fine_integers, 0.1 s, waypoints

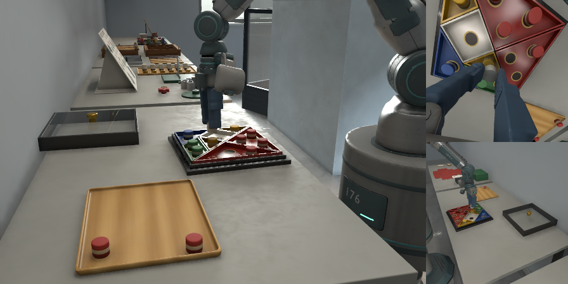R 437 -273 88, 2 9 -100, 0 100 9, 26. Base. Camera 854 653 394, -38 -86 -33, -91 41 0
43669,-27321,8796,-4,31228,1475,2580,0,0,0

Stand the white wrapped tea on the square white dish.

41151,-29926,8790,-212,31335,1315,2007,-2,87,0
